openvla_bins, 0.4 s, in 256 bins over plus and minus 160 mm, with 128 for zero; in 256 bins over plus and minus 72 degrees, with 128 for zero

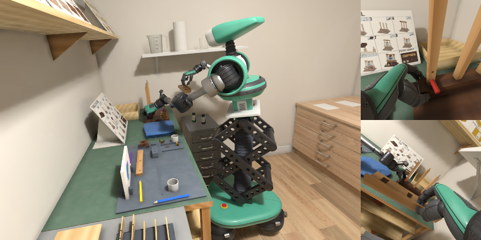R 44 -290 1713, -23 94 26, -95 -17 -24, 2, tips 15 39 123, 22 56 125, 8 57 125, -9 40 59, -20 38 54. L -243 -47 1632, -14 57 81, 98 -2 18, 39, tips 17 -20 125, 24 -73 126, 7 -73 125, -10 -41 58, -22 -41 52. Base. Camera 1315, -8 -94 -34

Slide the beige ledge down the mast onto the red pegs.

128 128 128 128 128 128 0 128 128 128 128 128 128 128 128 128 128 128 128 128 128 128 124 136 107 128 125 127 64 127 128 127 128 128 128 128 128 128 127 126 126 128 128 128 128 128 128
